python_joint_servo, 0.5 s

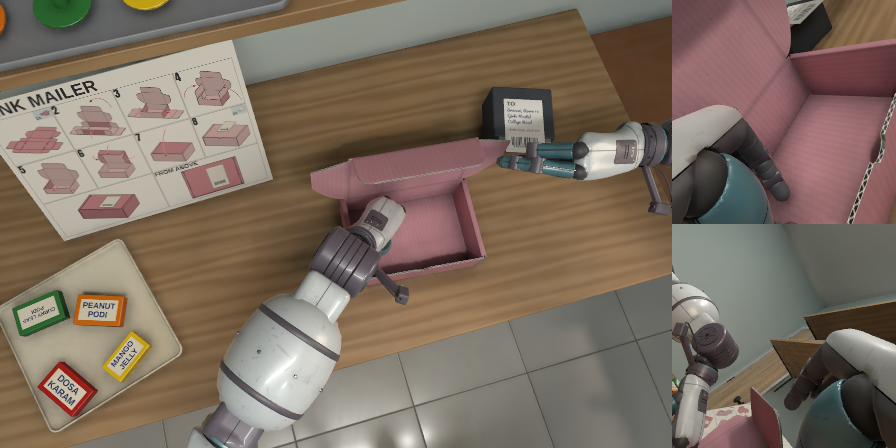R joints 80 40 -28 85 127 -59 -83, 843 -155 247, 44 72 -54, -15 65 74, 42, tips 21 15 154, 21 101 155, 8 55 92. L joints 101 37 -73 90 69 -58 8, 840 56 23, 1 0 -100, -72 69 -1, 11, tips 22 -36 153, 23 -81 155, 9 -54 93. Torso joints 383. Camera 619 225 1007, 26 -10 -96, -29 -96 2
right.servo_j([1.398, 0.690, -0.485, 1.481, 2.219, -1.024, -1.456])
right.gripper.move(0.042)
right.move_thumb(0.021, 0.015, 0.154)
right.move_index(0.021, 0.101, 0.155)
right.move_middle(0.008, 0.055, 0.092)
left.servo_j([1.769, 0.642, -1.280, 1.576, 1.211, -1.005, 0.138])
left.gripper.move(0.011)
left.move_thumb(0.022, -0.036, 0.153)
left.move_index(0.023, -0.081, 0.155)
left.move_middle(0.009, -0.054, 0.093)
torso.move(0.383)

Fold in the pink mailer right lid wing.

right.servo_j([1.520, 0.909, -0.774, 1.650, 1.917, -0.687, -0.670])
right.gripper.move(0.046)
right.move_thumb(0.021, 0.013, 0.154)
right.move_index(0.021, 0.102, 0.155)
right.move_middle(0.008, 0.054, 0.093)
left.servo_j([1.752, 0.638, -1.287, 1.564, 1.203, -0.985, 0.128])
left.gripper.move(0.010)
left.move_thumb(0.020, -0.038, 0.153)
left.move_index(0.022, -0.082, 0.156)
left.move_middle(0.008, -0.055, 0.092)
